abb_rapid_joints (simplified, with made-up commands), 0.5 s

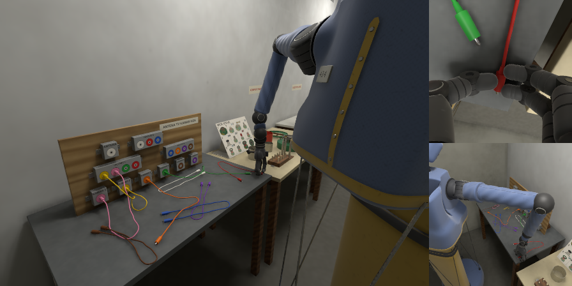R joints 51 109 -126 117 -20 -12 -152, 54 -704 4, -5 4 -100, -57 -82 0, 5, tips 0 -15 158, 15 13 160, -15 12 160. Torso joints 882. Base. Camera 501 462 610, -12 -94 -31, -99 13 0
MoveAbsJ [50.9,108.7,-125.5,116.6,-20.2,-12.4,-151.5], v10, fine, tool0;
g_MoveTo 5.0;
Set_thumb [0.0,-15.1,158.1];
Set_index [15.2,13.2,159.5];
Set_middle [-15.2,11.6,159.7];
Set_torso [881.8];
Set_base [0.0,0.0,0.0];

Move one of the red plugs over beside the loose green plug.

MoveAbsJ [50.9,108.4,-125.7,116.4,-20.0,-12.4,-151.4], v10, fine, tool0;
g_MoveTo 9.9;
Set_thumb [0.0,-18.4,157.8];
Set_index [15.2,16.3,159.3];
Set_middle [-15.2,14.7,159.4];
